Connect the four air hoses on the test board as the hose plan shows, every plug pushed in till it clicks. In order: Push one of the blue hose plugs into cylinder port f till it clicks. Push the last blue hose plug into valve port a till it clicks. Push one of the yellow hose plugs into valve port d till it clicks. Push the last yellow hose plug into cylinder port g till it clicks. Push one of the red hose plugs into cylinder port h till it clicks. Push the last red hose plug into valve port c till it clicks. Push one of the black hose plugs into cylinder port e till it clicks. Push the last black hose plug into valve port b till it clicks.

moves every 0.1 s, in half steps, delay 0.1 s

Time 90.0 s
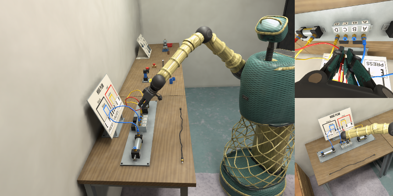C527 R477682575448580529453500412011e590580627

R499548506507500517500
R498530501505500511500
R499514498
hold
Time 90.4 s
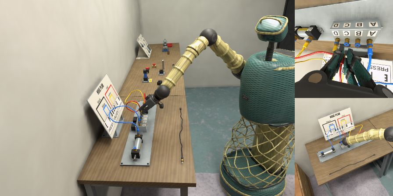C527 R476691577439572533453500412011e595582614

R500500500
hold
hold
R500504500
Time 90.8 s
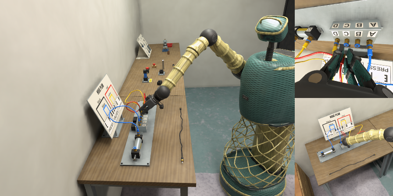C527 R476691576439572533453500412011e595583613

R499508498501500502500
R500516497
R500520497e494512492
R500520497e492512496
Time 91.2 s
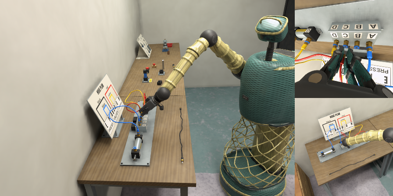C527 R476694576438571533453500412011e595584612

R500518500e494510495
R500520500e494508495
R502520499
R502522499499500498500
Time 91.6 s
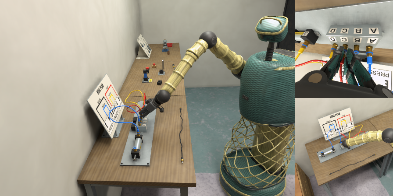C527 R476698576438571533453500412011e593586611

R500530497496500495500
R499534498
R500538497497500492500
R499546498
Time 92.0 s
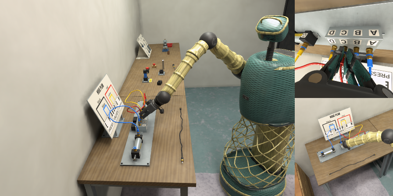C527 R476699576438571533452499412011e593587609

R499548498496500491500
R500546500
hold
hold
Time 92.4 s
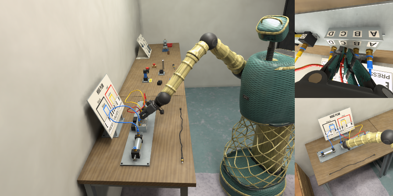C527 R476700576437570533452499412011e593588608

R500534500497498490500
R500522500498498494500e487504517
R500508500499500496500
R500496500500500497500
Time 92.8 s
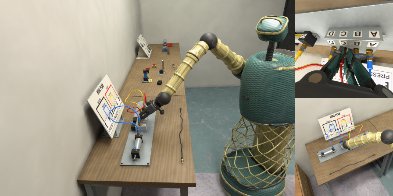C527 R476701576437570533452499412011e593588608

R500494500
hold
hold
R502498499
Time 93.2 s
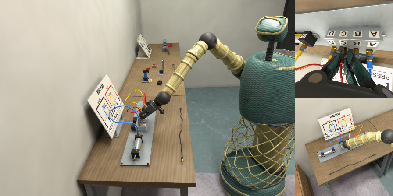C527 R476700576438571533452500412011e593587609

R502500499500500500516
hold
hold
hold
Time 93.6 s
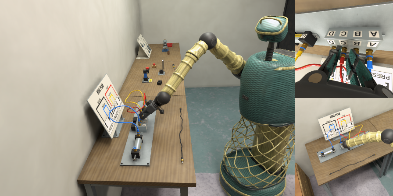C527 R476700576438571533452500412028e593587610

R502500499
R506496495
R519490492
R538480485
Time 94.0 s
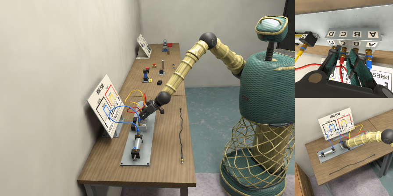C527 R477700575438571533452500412027e593587609

R556474482
R564470483e545460495
R565472488e534462513
R551480493e518470524
